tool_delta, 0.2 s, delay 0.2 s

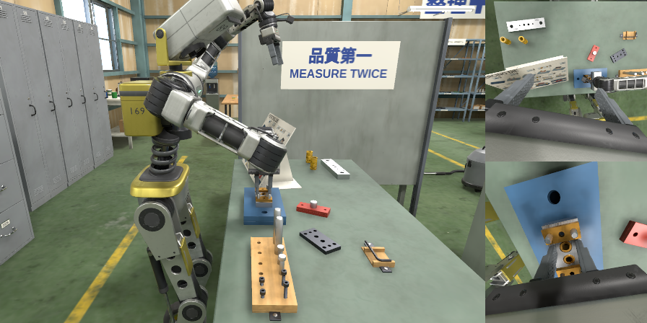R 77 445 1053, 0 100 0, 100 0 -1, 34. L 136 -10 1255, 28 96 -8, -28 0 -96, 110. Base. Camera 509, 0 30 95, 100 0 0

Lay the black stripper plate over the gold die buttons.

R495503482501500499540 L500500500 B500500500
